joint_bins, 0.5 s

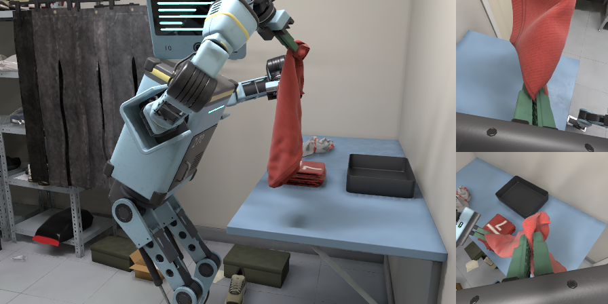R joints 143 49 -58 101 110 -87 16, 454 -173 1356, 50 58 -65, 77 -64 1, 6. L joints 127 43 -73 128 94 -60 8, 409 23 1141, 27 -68 -68, -96 -19 -19, 3. Torso joints 410. Base. Camera 646 -1427 1361, -29 93 -25, 96 29 0

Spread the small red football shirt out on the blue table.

140 133 117 148 105 115 180 10 156 123 133 121 133 90 127 7 129 128 128 128
